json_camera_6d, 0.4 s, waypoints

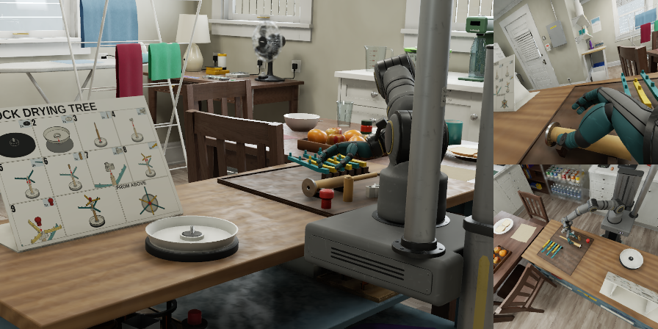R 212 -1 1935, -69 57 -46, -64 -18 74, 49, tips 13 8 105, 18 70 105, 3 71 105. Base. Camera 495, 2 -98 -21
{"arm": {"position": [0.212, -0.001, 1.935], "rotation": [-0.342, -0.803, -0.489, -0.644, -0.179, 0.744], "gripper": 0.049, "thumb": [0.013, 0.008, 0.105], "index": [0.018, 0.070, 0.105], "middle": [0.003, 0.071, 0.105]}, "base": [0.000, 0.000, 0.000]}

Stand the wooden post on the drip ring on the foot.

{"arm": {"position": [0.218, 0.001, 1.941], "rotation": [-0.330, -0.814, -0.479, -0.642, -0.179, 0.745], "gripper": 0.050, "thumb": [0.012, 0.008, 0.105], "index": [0.018, 0.069, 0.105], "middle": [0.003, 0.071, 0.105]}, "base": [0.000, 0.000, 0.000]}
